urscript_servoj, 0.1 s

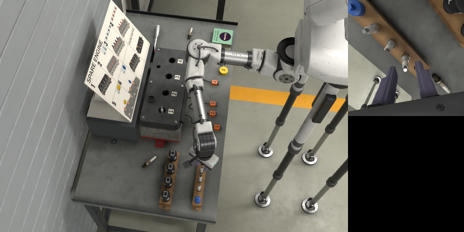R joints 3 97 -98 113 93 -80 49, 521 363 99, 0 1 -100, 86 -50 0, 30. Torso joints 642. Base. Camera 530 1017 1681, 8 -48 -87, -99 -16 0
servoj([0.0594, 1.6882, -1.7039, 1.9676, 1.6225, -1.3992, 0.8514])
rq_move(186)
set_torso([0.642])
set_base([0.000, 0.000, 0.0000])

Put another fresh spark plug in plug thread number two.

servoj([0.0519, 1.6668, -1.7365, 1.9619, 1.5912, -1.3809, 0.8590])
set_torso([0.644])
